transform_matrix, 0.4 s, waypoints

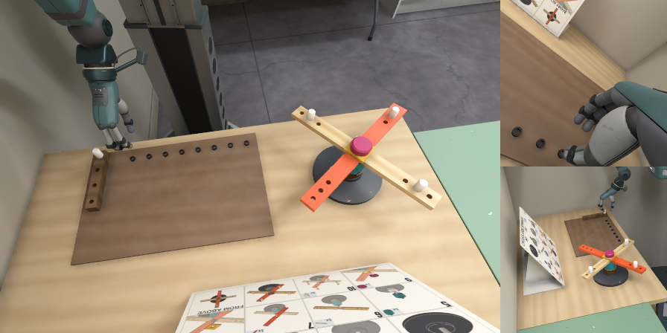R 406 31 100, 0 1 -100, 100 3 0, 31, tips 15 24 124, 24 70 125, 6 70 125. Base. Camera 774 392 605, -51 -9 -86, -9 99 -5
matrix: -0.032 0.999 -0.002 0.406 0.999 0.032 0.008 0.031 0.008 -0.002 -1.000 0.100; gripper: 0.031; thumb: 0.015 0.024 0.124; index: 0.024 0.070 0.125; middle: 0.006 0.070 0.125
base: 0.000 0.000 0.000

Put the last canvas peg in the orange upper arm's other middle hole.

matrix: 0.239 0.971 0.002 0.424 0.971 -0.239 -0.002 -0.074 -0.001 0.002 -1.000 0.080; thumb: 0.015 0.023 0.124
